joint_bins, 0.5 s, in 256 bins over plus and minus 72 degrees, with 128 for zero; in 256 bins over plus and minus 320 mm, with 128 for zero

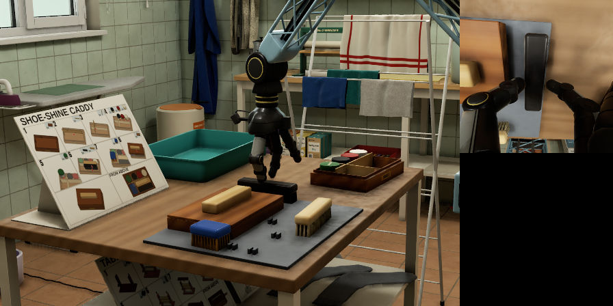R joints -17 37 -21 104 19 42 73, 722 9 941, 1 0 -100, 5 -100 0, 35, tips 0 -31 176, 30 125 157, 0 27 178, -30 125 157. Torso joints 517. Base. Camera -200 1604 1408, 53 -82 -22, -84 -54 -2

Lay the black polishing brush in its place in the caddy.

128 129 128 128 128 128 128 17 128 130 128 128 127 129 128 125 127 128 126 130 128 128 128 128
